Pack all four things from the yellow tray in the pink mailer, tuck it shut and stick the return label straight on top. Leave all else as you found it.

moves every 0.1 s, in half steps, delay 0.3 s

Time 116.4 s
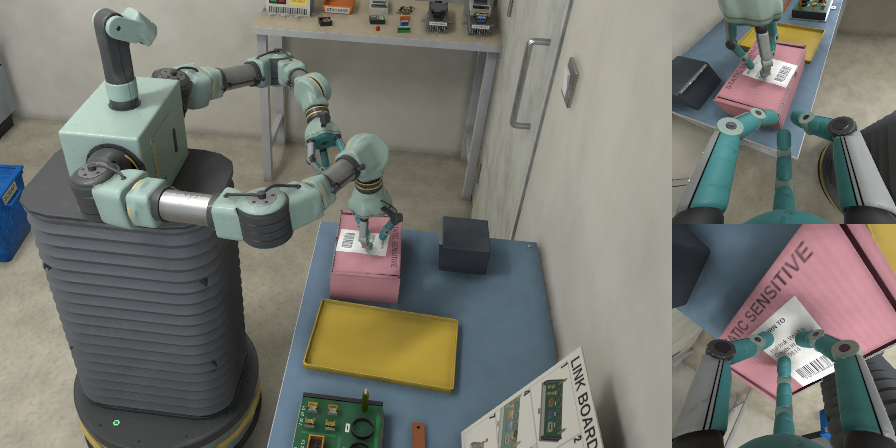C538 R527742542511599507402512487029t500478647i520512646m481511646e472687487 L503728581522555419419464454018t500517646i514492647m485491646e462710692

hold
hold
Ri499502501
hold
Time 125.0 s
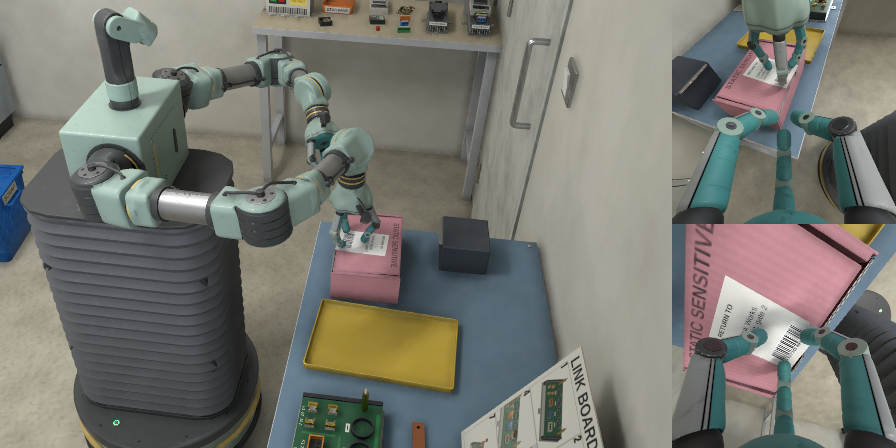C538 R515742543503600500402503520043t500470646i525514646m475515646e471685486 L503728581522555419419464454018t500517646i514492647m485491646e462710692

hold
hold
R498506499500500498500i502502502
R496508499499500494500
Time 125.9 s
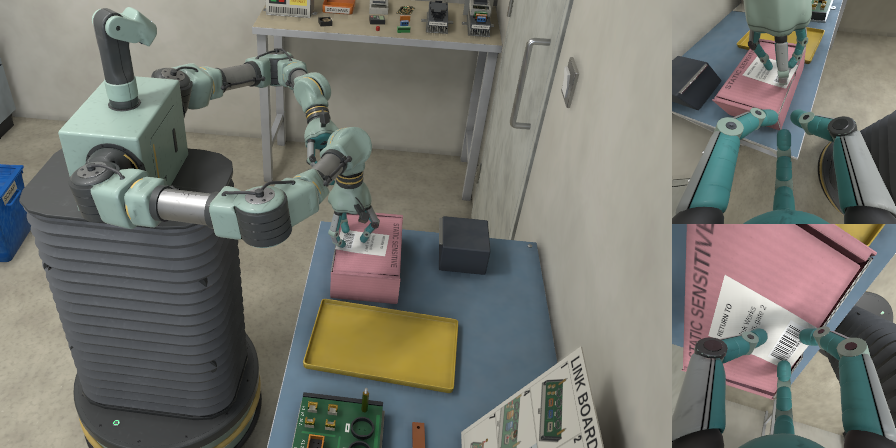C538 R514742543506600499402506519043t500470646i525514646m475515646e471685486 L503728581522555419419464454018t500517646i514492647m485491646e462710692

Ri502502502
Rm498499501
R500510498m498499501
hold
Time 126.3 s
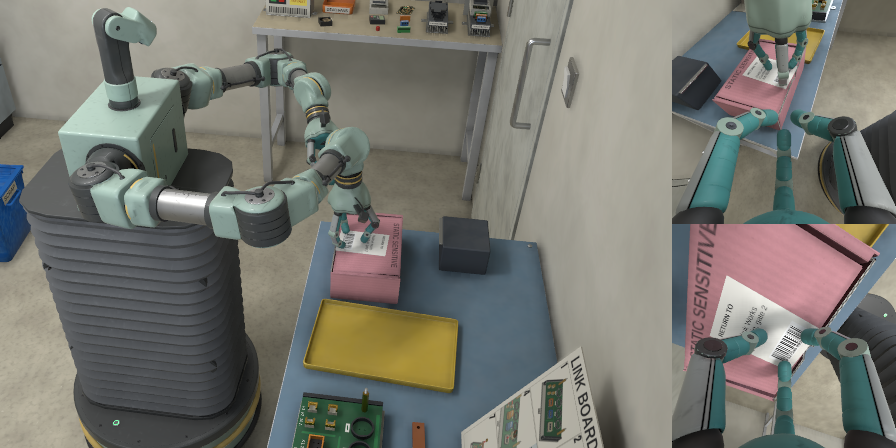C538 R515743543507600498402507519044t500470646i526516647m475516646e471685486 L503728581522555419419464454018t500517646i514492647m485491646e462710692

R500506498t500496500i506504501m494501501 Lt500505500i505497500m496498500
R499486496t500487500i515509500m485506500 Lt500513500i512493500m489493500
R498460492i517510500m482507500 Lt500520500i518490500m483490500
R491428473500500498500i515508500m486507500
R482408453i503501500m497503500
R476406430i497497500m503500500
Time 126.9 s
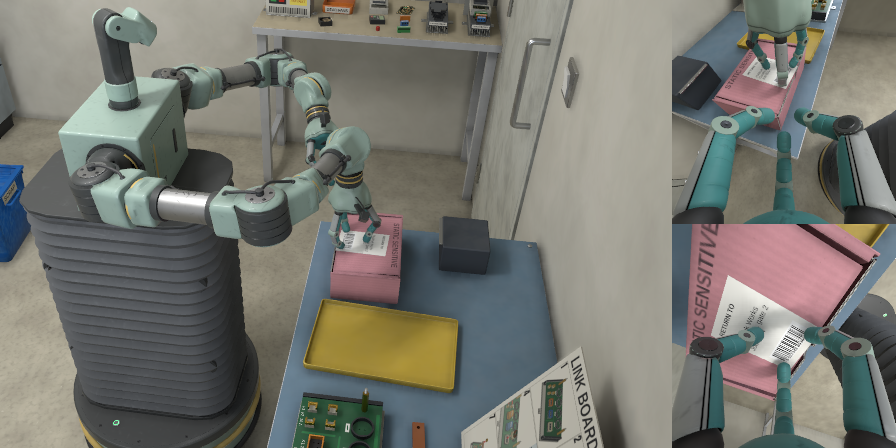C538 R515741543507600498402507519066t500460646i537522647m464519647e471684486 L504728581522555419419464454039t500529646i524486647m477486646e462710692

R473414416 Lm498499500
R473420410
R473424410
R476432421
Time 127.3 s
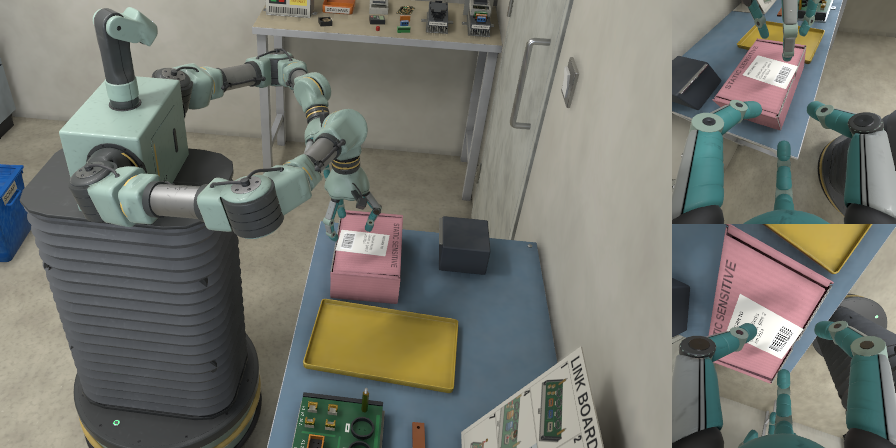C538 R512725533508600498402508519072t500457646i539522647m461522647e465673477 L503728581522554419419464454059t500538646i533481647m468481646e462710692

R480446437
R486468462
hold
hold
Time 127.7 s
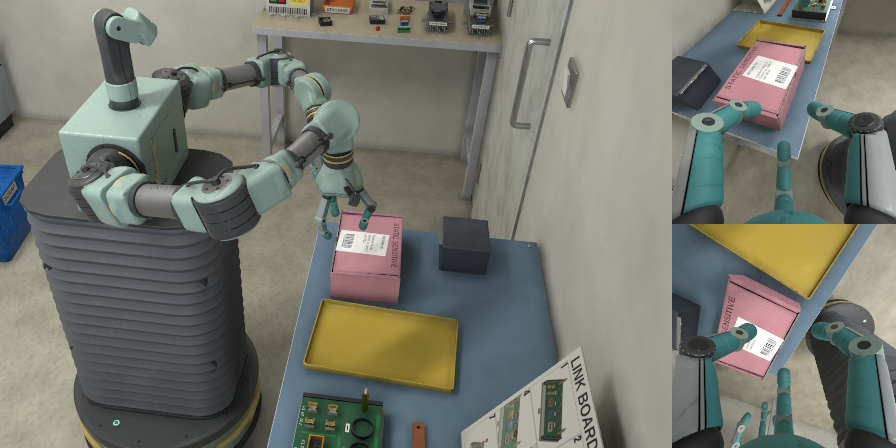C538 R508713518508600498402508519071t500457646i538522647m462522647e456666468 L503728581522555419419464454060t500538646i533481647m467481646e462710692

R498498500
hold
hold
hold
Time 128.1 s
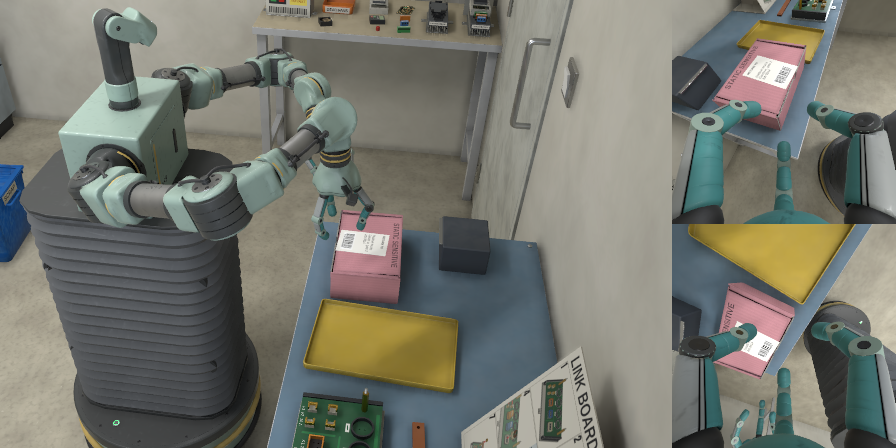C538 R507712516507600498402508519071t500457646i538522647m462522647e455665467 L503728581522555419419464454060t500538646i533481647m467481646e462710692

L496496499
L496496501
hold
hold
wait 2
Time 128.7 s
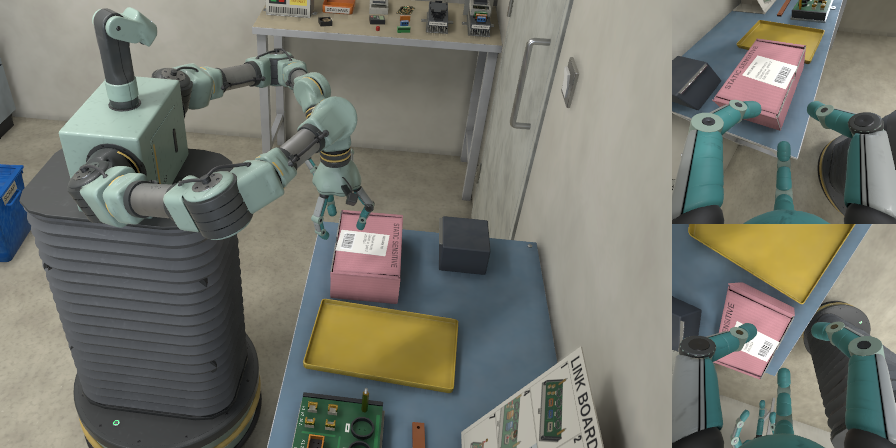C538 R507712516507600498402508519071t500457646i538522647m462522647e455665467 L503728581522555419419464454060t500538646i533481647m467481646e462710692

hold
hold
hold
hold
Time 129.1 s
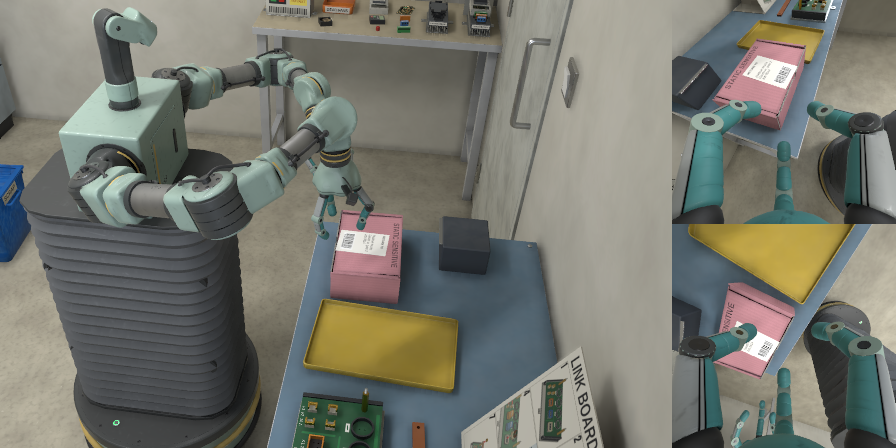C538 R507712516507600498402508519071t500457646i538522647m462522647e455665467 L503728581522555419419464454060t500538646i533481647m467481646e462710692

hold
hold
hold
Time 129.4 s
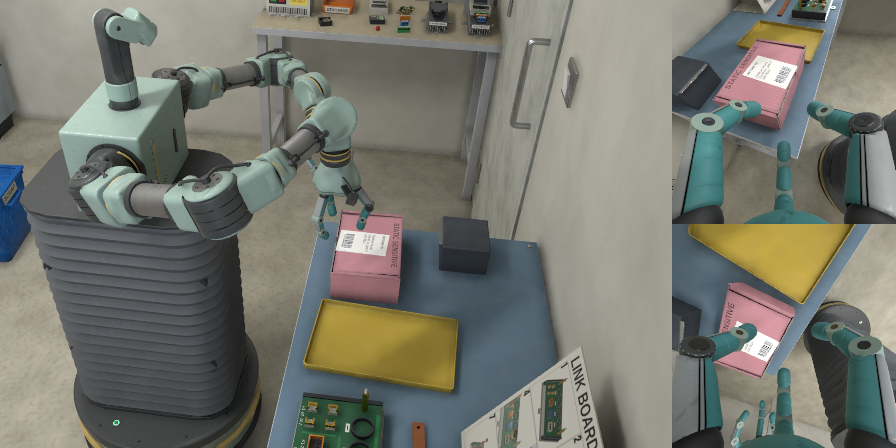C538 R507712516507600498402508519071t500457646i538522647m462522647e455665467 L503728581522555419419464454060t500538646i533481647m467481646e462710692

hold
hold
hold
hold
hold
hold
hold
hold
L498496499
done
